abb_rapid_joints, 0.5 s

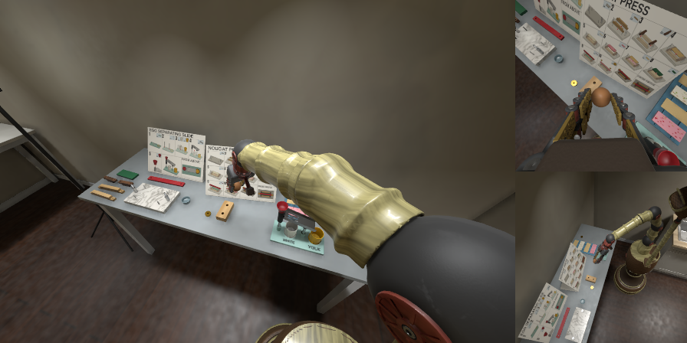R joints -38 -3 26 91 1 38 -1, 533 397 276, 36 29 -88, 62 -79 -1, 40. Torso joints 190. Camera 57 212 808, 73 15 -67, 20 -98 0
MoveAbsJ [-38.0,-3.5,26.3,91.2,0.9,38.0,-0.6], vmax, fine, tool0;
g_MoveTo 40.0;
Set_torso [189.9];

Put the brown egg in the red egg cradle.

MoveAbsJ [-31.4,-12.6,27.5,100.3,-0.1,37.3,0.2], vmax, fine, tool0;
g_MoveTo 37.2;
